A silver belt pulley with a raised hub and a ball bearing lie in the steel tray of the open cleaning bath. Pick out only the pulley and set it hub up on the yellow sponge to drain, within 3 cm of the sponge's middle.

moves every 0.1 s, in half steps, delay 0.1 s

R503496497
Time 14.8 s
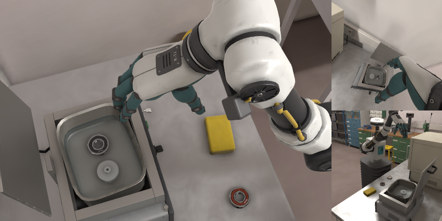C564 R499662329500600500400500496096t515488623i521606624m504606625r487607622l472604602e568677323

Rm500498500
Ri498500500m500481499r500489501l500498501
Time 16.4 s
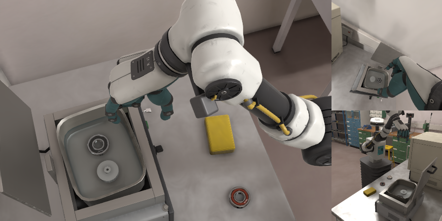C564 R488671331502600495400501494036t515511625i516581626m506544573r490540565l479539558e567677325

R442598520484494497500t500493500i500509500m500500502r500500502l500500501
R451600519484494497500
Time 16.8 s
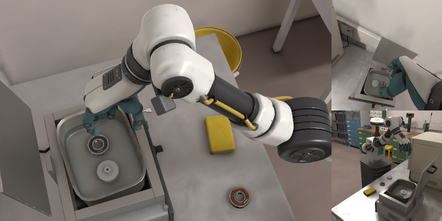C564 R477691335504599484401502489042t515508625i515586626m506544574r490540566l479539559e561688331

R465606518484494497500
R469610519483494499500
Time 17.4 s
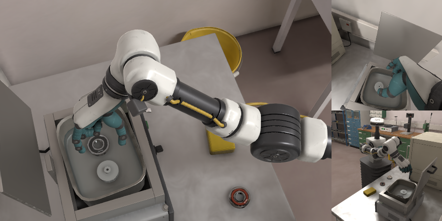C564 R467723341508595468402502482045t515506625i516588626m506544575r490540566l479539559e555711340

R492584507487496500500
R497558503492496501500
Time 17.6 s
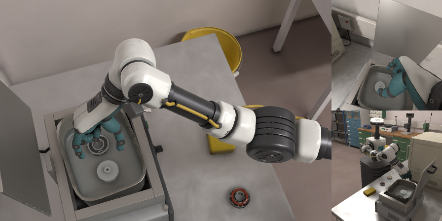C564 R465733342508593464402501481045t515506625i516588626m506544575r490540566l479539559e554719342

R499538502494498501500
R501518498
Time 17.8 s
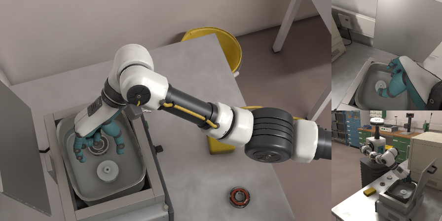C564 R464739342508592461402500479045t515506625i516588626m506544575r490540566l479539559e554723344

hold
hold
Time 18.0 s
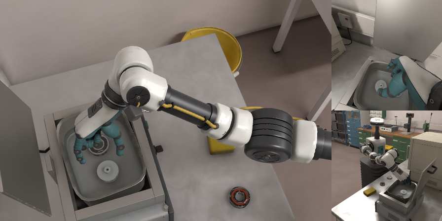C564 R464741342508592461402500479045t515506625i516588626m506544575r490540566l479539559e554725344

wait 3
R508494496
R509492495
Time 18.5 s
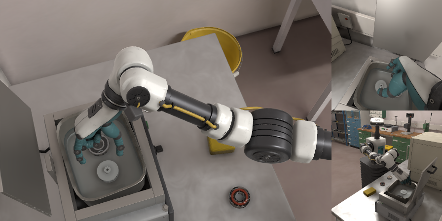C564 R464740342508592461402500479045t515506625i516588626m506544575r490540566l479539559e554725344

hold
hold
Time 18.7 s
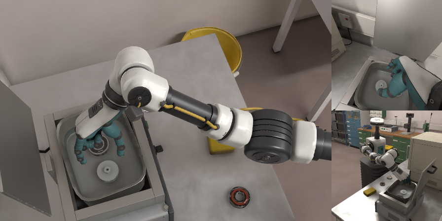C564 R465740342508592461402500479045t515506625i516588626m506544575r490540566l479539559e555726344

hold
R504504498
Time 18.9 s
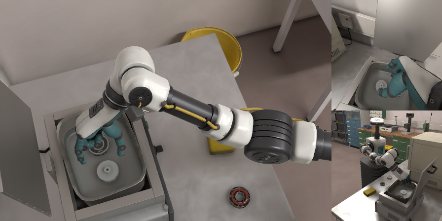C564 R465740342508592461402500479045t515506625i516588626m506544575r490540566l479539559e555726344

R504514498
R505532497
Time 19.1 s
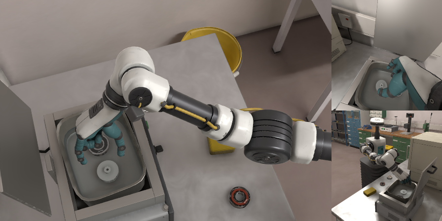C564 R465741342508592461402500479045t515506625i516588626m506544575r490540566l479539559e555726344

R504542495
R504552498
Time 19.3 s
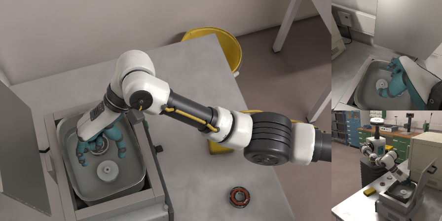C564 R465744342508592461402500479045t515506625i516588626m506544575r490540566l479539559e555729344

R504552498
R504550498
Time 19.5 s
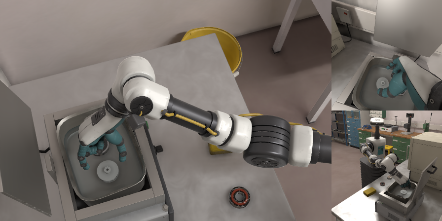C564 R465750342508592461402500479045t515506625i516588626m506544575r490540566l479539559e555733344

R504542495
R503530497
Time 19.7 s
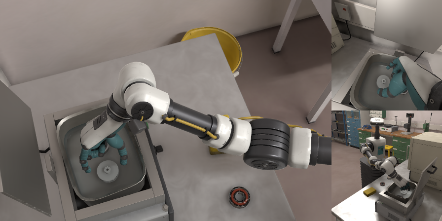C564 R465755342508592461402500479045t515506625i516588626m506544575r490540566l479539559e556738345

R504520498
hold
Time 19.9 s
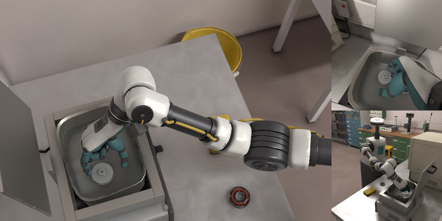C564 R465758342508592461402500479045t515506625i516588626m506544575r490540566l479539559e556740345

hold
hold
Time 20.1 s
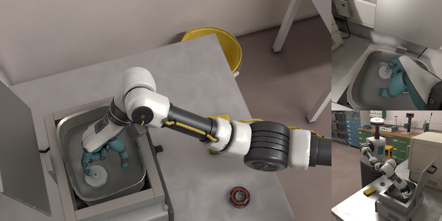C564 R465759342508592461402500479045t515506625i516588626m506544575r490540566l479539559e557741345

R503496497500506500500
R500496497500512500500
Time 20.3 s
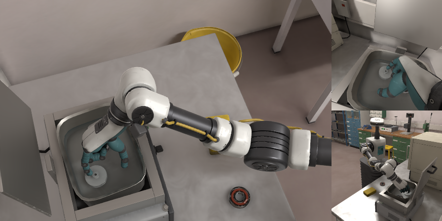C564 R465759342508592461402500479045t515506625i516588626m506544575r490540566l479539559e557741345

R499498494500520500500
R498496493500528500500
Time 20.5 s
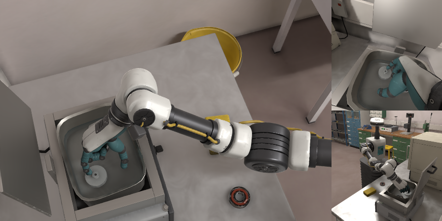C564 R465759342506592460401500484045t515506625i516588626m506544575r490540566l479539559e557743345

R498496493500536500500
R497494495500538500500
